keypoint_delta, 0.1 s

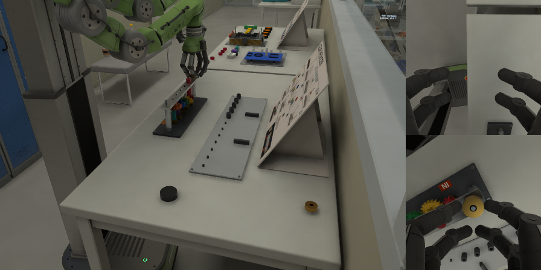R -39 421 1236, 0 100 0, 69 0 72, 28, tips 19 -22 146, 18 22 147, -18 9 142, -18 -9 142. L -67 374 1574, 0 100 0, 95 0 -31, 59, tips 18 38 138, 18 -37 138, -18 -38 138, -18 38 138. Base. Camera 544, -1 49 87, 100 3 0

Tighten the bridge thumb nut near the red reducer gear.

R498499507517499494480499506t500501500i500500500m500509503r500492503 L500500500504500499495500502t500501500i500500500m500500500r500500500 B500500500
